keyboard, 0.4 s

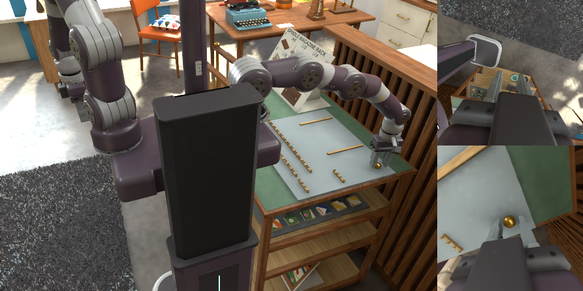R 606 874 1000, 0 100 0, 100 0 8, 38. L -437 609 938, 0 100 0, -45 0 89, 34. Base. Camera 908, 0 62 79, 100 1 0

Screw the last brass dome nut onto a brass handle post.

R> f12
